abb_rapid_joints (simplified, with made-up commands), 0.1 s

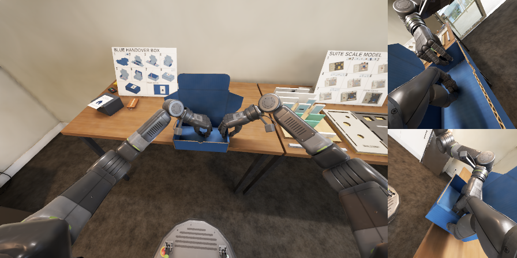R joints 62 37 -53 85 98 -75 -55, 509 -118 854, 0 14 -99, 1 99 14, 3, tips 15 35 123, 23 53 124, 2 53 124, -10 43 56, -22 42 51. L joints 55 15 -44 80 72 -71 -47, 537 -16 822, 11 -15 -98, -7 99 -15, 2, tips 15 -39 124, 24 -56 125, 6 -56 126, -10 -40 67, -21 -39 60. Torso joints 240. Base. Head 4 43. Camera 119 5 1326, 67 5 -74, 6 -100 -1
T_ROB_R: MoveAbsJ [62.4,37.1,-52.7,84.7,98.3,-74.7,-54.8], v10, fine, tool0;
T_ROB_R: g_MoveTo 3.0;
T_ROB_R: Set_thumb [15.0,35.2,122.8];
T_ROB_R: Set_index [22.9,53.5,124.1];
T_ROB_R: Set_middle [2.1,53.0,124.0];
T_ROB_R: Set_ring [-9.8,43.4,55.9];
T_ROB_R: Set_little [-22.2,42.0,51.0];
T_ROB_L: MoveAbsJ [55.0,15.3,-44.4,79.5,72.3,-71.3,-47.4], v10, fine, tool0;
T_ROB_L: g_MoveTo 2.0;
T_ROB_L: Set_thumb [15.0,-39.2,123.7];
T_ROB_L: Set_index [23.7,-56.5,125.3];
T_ROB_L: Set_middle [5.9,-55.8,125.6];
T_ROB_L: Set_ring [-9.8,-40.1,66.5];
T_ROB_L: Set_little [-20.7,-38.7,59.8];
Set_torso [239.8];
Set_base [0.0,0.0,0.0];
Set_head [3.7,42.8];

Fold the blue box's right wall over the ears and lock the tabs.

T_ROB_R: MoveAbsJ [61.3,37.6,-50.4,83.9,101.7,-74.5,-56.9], v100, fine, tool0;
T_ROB_R: g_MoveTo 0.5;
T_ROB_R: Set_thumb [20.5,70.3,104.6];
T_ROB_R: Set_index [19.9,39.5,118.1];
T_ROB_R: Set_middle [5.2,38.0,116.0];
T_ROB_R: Set_ring [-9.8,42.8,55.2];
T_ROB_R: Set_little [-21.8,42.1,51.1];
T_ROB_L: MoveAbsJ [54.5,15.2,-44.6,78.9,72.3,-70.9,-47.9], v50, fine, tool0;
T_ROB_L: g_MoveTo 5.7;
T_ROB_L: Set_thumb [15.0,-35.2,124.7];
T_ROB_L: Set_index [23.9,-55.8,125.7];
T_ROB_L: Set_middle [5.8,-56.0,125.7];
T_ROB_L: Set_ring [-9.9,-40.9,66.0];
T_ROB_L: Set_little [-20.4,-38.7,59.8];
